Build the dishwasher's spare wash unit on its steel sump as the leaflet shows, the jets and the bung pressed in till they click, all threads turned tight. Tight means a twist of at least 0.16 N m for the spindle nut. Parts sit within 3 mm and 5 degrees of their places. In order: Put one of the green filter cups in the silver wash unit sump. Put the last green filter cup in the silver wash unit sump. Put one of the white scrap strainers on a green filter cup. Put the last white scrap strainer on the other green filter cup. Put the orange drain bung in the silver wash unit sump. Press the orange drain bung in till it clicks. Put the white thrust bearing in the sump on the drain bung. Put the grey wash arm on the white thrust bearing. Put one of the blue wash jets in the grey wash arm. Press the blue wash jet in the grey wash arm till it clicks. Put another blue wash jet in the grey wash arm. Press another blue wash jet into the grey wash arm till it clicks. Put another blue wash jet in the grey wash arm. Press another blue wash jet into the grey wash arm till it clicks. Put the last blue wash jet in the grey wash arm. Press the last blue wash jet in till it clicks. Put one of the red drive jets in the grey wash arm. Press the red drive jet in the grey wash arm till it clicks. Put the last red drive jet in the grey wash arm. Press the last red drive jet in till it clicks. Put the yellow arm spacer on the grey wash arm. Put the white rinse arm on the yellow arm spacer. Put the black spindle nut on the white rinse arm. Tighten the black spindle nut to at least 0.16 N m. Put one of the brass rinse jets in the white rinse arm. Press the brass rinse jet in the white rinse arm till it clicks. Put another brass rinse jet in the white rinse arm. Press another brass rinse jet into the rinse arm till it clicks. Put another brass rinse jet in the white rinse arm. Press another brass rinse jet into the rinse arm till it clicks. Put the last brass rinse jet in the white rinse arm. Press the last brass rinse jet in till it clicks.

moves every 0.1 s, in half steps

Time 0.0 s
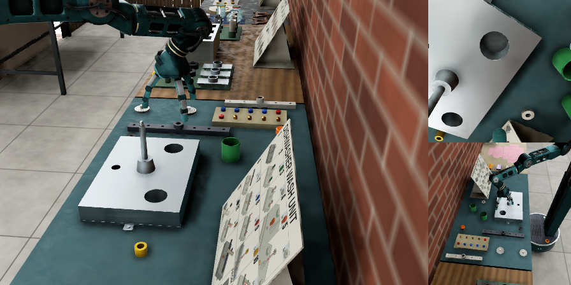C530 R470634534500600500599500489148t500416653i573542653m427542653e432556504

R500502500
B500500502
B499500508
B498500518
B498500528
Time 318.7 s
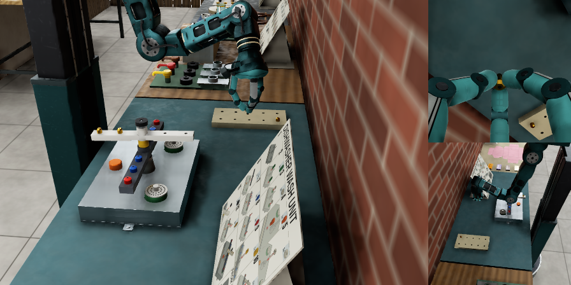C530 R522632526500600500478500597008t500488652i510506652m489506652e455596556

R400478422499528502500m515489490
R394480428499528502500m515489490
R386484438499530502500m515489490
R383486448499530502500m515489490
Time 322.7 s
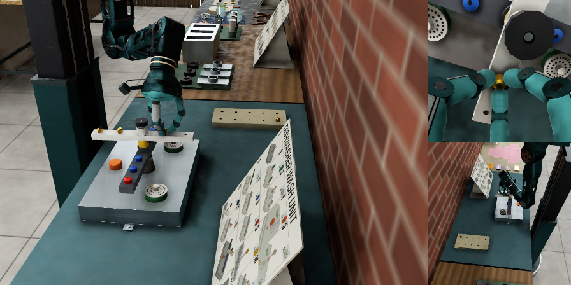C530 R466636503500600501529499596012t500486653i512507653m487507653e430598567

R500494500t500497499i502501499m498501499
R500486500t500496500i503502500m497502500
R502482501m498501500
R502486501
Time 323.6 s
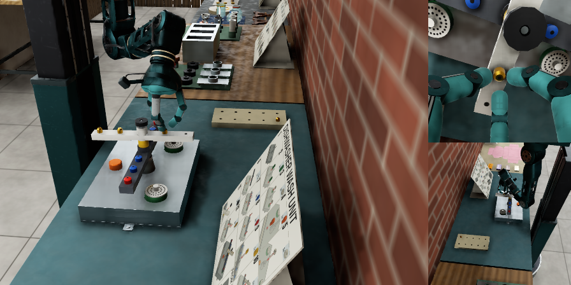C530 R466632503500600500529500596018t500483652i515509652m485509652e431598566

Rt500505500
Rt500505500i496497500m505497500
Rt500505500i496497500m505497500
Rt500505500i496497500m505497500
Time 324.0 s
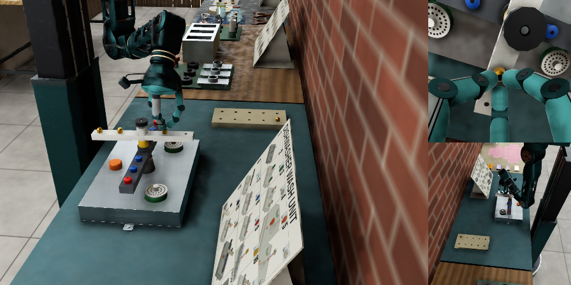C530 R466632503500600500529500596006t500490652i510506653m490506653e431598566

Rt500505500i495497500m505497500
Rt500505500i495497500m506497499
Rt500501499i498499499m503498498
R500510500t500505497i494497496m507496496
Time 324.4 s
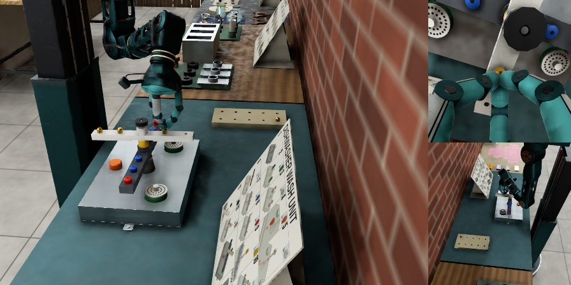C530 R466632503500600500529500596000t500492653i507504654m493504654e431598566

R500518500t500506497i494496496
R500524500
R500524500t500507497i491495496m509495495
R500528500t500507497
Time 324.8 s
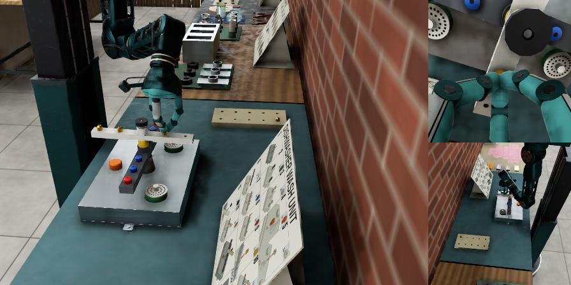C530 R466635503500600500529500596000t500493652i507504653m493504653e430598567

R499534502
R501534503
hold
hold
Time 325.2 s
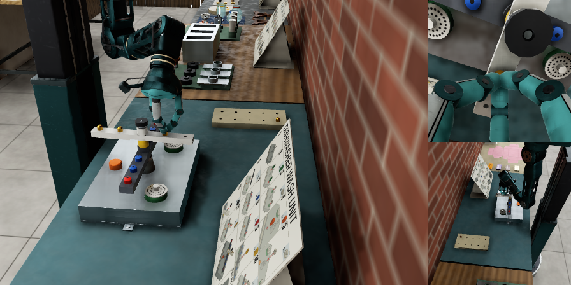C530 R466635503501600499529501596000t500493652i507504653m493504653e430598567

R500534500
hold
hold
R501522503i491495495
